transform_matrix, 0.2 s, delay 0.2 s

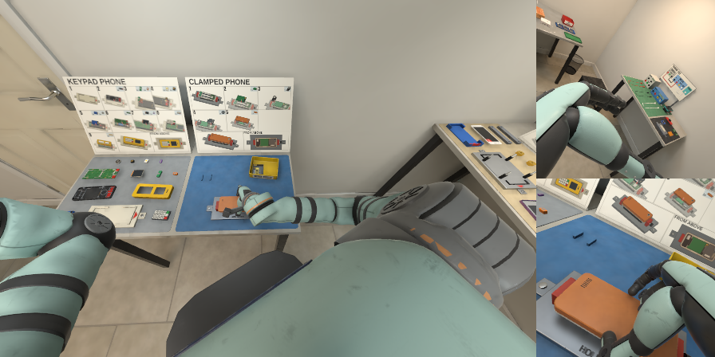R 377 -102 891, 21 37 -91, 88 -47 1, 34, tips 14 7 95, 12 71 95, 5 38 53. L 354 491 1366, 74 66 -17, 68 -70 21, 81, tips 13 10 103, 18 -89 104, 3 -89 105. Base. Head -31 53. Camera 77 -38 1459, 48 -31 -82, -51 -86 2
right matrix: 0.419 0.884 0.208 0.377 0.803 -0.468 0.370 -0.102 0.425 0.012 -0.905 0.891; gripper: 0.034; thumb: 0.014 0.007 0.095; index: 0.012 0.071 0.095; middle: 0.005 0.038 0.053
left matrix: -0.020 0.677 0.736 0.354 0.272 -0.705 0.655 0.491 0.962 0.213 -0.170 1.366; gripper: 0.081; thumb: 0.013 0.010 0.103; index: 0.018 -0.089 0.104; middle: 0.003 -0.089 0.105
base: 0.000 0.000 0.000
head: -0.538 0.924

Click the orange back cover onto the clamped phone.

right matrix: 0.419 0.884 0.207 0.376 0.803 -0.467 0.370 -0.103 0.424 0.011 -0.906 0.890; gripper: 0.042; thumb: 0.014 0.003 0.099; index: 0.012 0.077 0.101; middle: 0.005 0.037 0.057
